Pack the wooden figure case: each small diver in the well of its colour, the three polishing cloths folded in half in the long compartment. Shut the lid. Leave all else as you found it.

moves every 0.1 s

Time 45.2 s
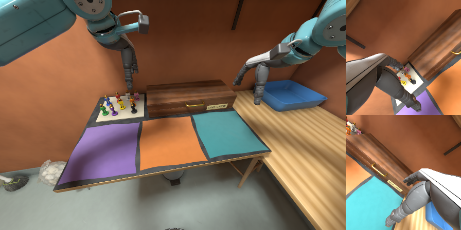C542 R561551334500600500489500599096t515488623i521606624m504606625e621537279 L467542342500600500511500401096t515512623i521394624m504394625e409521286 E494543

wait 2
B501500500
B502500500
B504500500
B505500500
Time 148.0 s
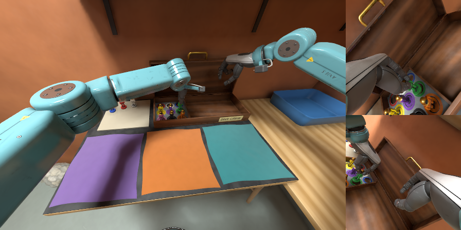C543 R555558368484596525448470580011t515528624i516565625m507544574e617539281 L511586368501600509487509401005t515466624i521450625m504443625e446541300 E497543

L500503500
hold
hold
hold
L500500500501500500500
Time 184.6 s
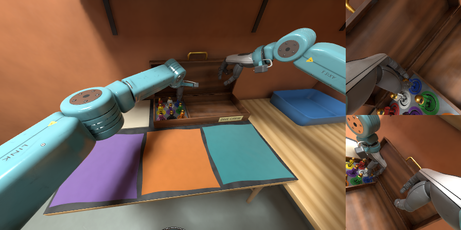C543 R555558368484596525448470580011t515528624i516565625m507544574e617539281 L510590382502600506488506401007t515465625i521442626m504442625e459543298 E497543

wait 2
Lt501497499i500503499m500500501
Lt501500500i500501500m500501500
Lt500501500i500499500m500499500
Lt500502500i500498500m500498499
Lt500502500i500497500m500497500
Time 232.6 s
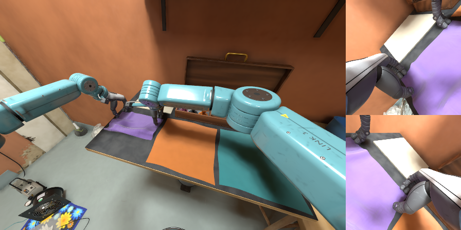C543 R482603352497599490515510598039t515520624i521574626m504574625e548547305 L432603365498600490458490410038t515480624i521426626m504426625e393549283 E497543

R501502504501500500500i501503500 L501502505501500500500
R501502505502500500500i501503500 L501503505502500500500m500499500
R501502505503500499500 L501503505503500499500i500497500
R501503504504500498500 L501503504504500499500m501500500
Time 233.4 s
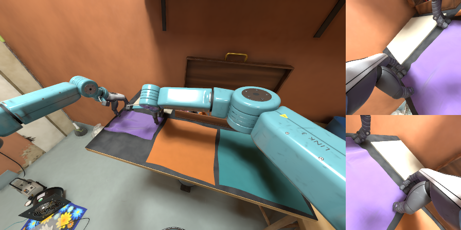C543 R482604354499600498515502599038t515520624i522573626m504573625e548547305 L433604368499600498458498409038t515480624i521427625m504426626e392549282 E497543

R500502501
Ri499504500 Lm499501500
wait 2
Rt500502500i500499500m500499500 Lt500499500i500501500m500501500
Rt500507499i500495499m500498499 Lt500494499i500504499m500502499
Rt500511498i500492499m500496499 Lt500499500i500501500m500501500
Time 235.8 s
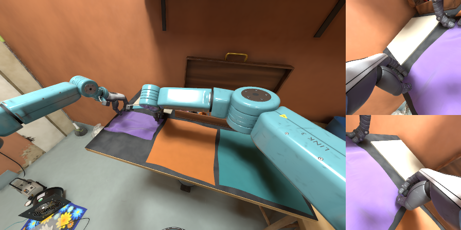C543 R482604354499600497515503599008t516538622i521558623m504564624e547547305 L433604368499600498458498409020t515469624i521433625m504435625e392549282 E497543

Rt499493502i500505502m500500501 Lt500495499i500505499m500502500
Rt500499501i500502501m500501501 Lt500501500i500502500m500499500
Rt500505499i500499500m500499500 Lt500497499i500503499m500501500
Rt501509498i500496499m500498499 Lt500503501i500501500
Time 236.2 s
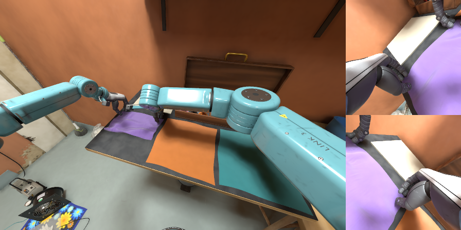C543 R482604354499600497515503599012t515535623i521559624m504564625e547547305 L433604368499600498458498409017t515467624i521434625m504436625e392549282 E497543

Rt501509498m500497499 Lt500499500m500501500
Rt501507498i500495499m500497499 Lt500496499i500504499m500501499
Rt500505499 Lt500499500i500503500m500503500
Rt499492502i500505501m500502501 Li500504501
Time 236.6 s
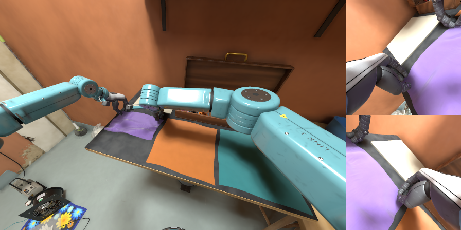C543 R482604354499600497515503599000t516543621i521555624m504561624e548547304 L433604368499600498458498409014t515466623i521435625m504438625e392549282 E497543

Rt499490503i500506502m500500501
Ri500507502 Lt500498500i500502499m500499500
Rt500499502i500502502m500499501 Lt501492498i500505497m500502499
Rt500504501i500498501m500496501 Lt500497500i500508499m500504500
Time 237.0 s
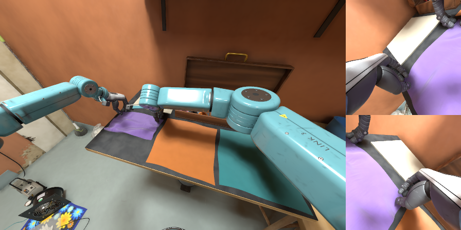C543 R482604354499600498515503599011t515534625i521558625m504561625e548547305 L433604368499600498458498409009t516463623i521438624m504439624e392549282 E497543

Ri500497501m500496500 Lt500498501i500504501m500504501
Rt500507500i501495500m500494500 Li500502501m500503501
Rt500507500i500494500m500494500 Lt500498501i500506500m500504501
Rt500507500i500494500m500495500 Lt500496500i500507499m500505500
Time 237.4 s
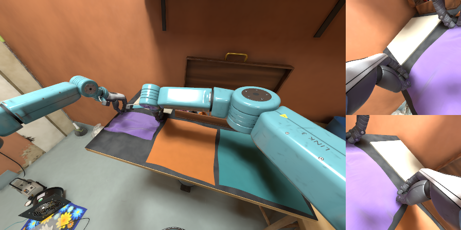C543 R482604355499600498515502599000t515541625i521555626m504555626e548547305 L433603368499600498458498409005t515462625i521441626m504444626e392549282 E497543

Rt500507499i500493499m500494499 Lt500495500i500507499m500506500
Rt500506499i500492498m500494499 Lt500495500i500502499m500506500
Rm500494500 Lt500495500m500506500
Rt500503499i500496499m500499500 Lt500495500m500505500
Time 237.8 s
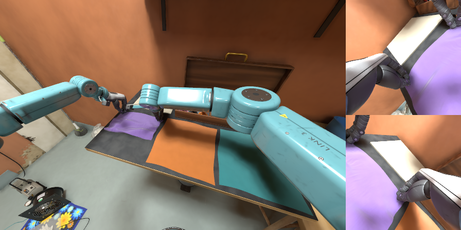C543 R482604355499600498515502599000t515543625i522552626m504549626e548547305 L433604368499600498458498409000t516457625i522444626m504450626e393549282 E497543

Rt501508498i499491497m500497499 Lt500495500m500502499
Rt502514496i498488496m500496498 Lt500497498i499504499m500503498
Rt502517494i498487494m501495497 Lt500491496i499509497m501506497
Ri498487495 Lt501486495i499512497m501508497
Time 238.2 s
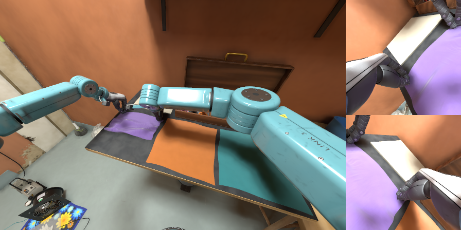C543 R482604354499600498515503599000t514545625i522550626m504549625e548547305 L433604368499600498458498409000t515455624i521446625m504451626e393549282 E497543

Lt501486495
hold
Rm500495498 Lt501486495i499510496
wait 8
R501502501 L500502501
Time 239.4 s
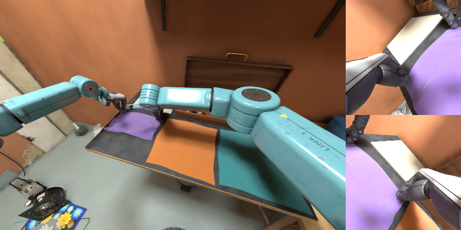C543 R482604354499600497515503599000t514545625i523549625m504549625e548547305 L433604368499600498458498409000t515455625i521446626m504453626e393549282 E497543

R501502503 L500503502
R502502505 L501503504
R502502506 L502503505
R502502507 L502502507i499510497
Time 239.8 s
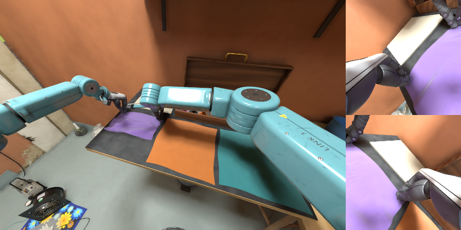C543 R483604356499600497515503599000t514544625i523549625m504548625e547547305 L433604369499600498458497409000t515456625i521448625m504453625e394549284 E497543

R502502507 L502502507t501484494
R502502506 L501502506
R502501505 L501502505
R501498504 L501499503
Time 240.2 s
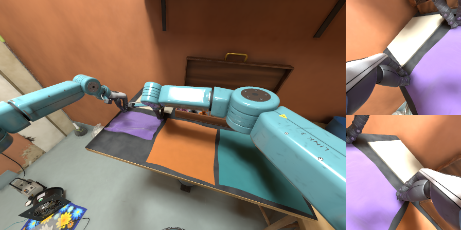C543 R483604358499600497515503599000t514544625i523549625m504548625e547547305 L434604371499600497458497409000t515456625i522449626m504453625e396550285 E497543

R501495503 L501496502
R500495501 L500495501
Li498510496
hold
